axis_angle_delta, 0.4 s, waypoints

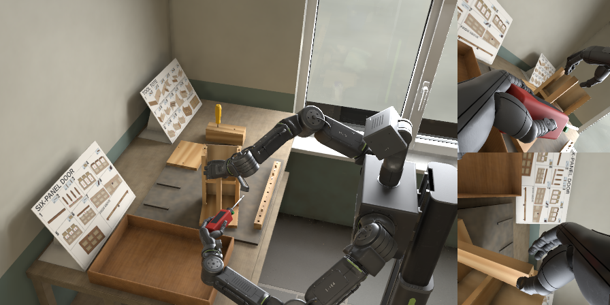R 623 -7 1097, 18 -69 -70, 95 32 -8, 36, tips 12 15 105, 18 64 106, 4 64 105, -11 64 102, -23 65 92. L 575 136 1011, -30 -95 1, -95 30 -1, 33, tips 23 -16 104, 15 -64 105, 2 -60 105, -10 -56 102, -23 -59 92. Base. Camera 237 1231 2134, 22 -78 -58, -96 -28 2

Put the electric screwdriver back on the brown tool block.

right position: -2.8 -4.8 7.5; rotation: 0.92 0.34 0.22 9.1; gripper: 3.7; thumb: 0.0 0.0 0.0; index: 0.0 0.1 0.0; middle: 0.0 0.1 0.0; ring: 0.0 0.0 0.0; little: 0.0 -0.1 0.1
left position: -1.4 5.2 9.8; gripper: 1.8; thumb: -0.1 -4.4 -2.1; index: 0.2 2.5 -0.7; middle: 0.2 1.5 -0.6; ring: 0.1 0.7 -0.2; little: 0.0 0.0 0.0
base: 0.0 0.0 0.0
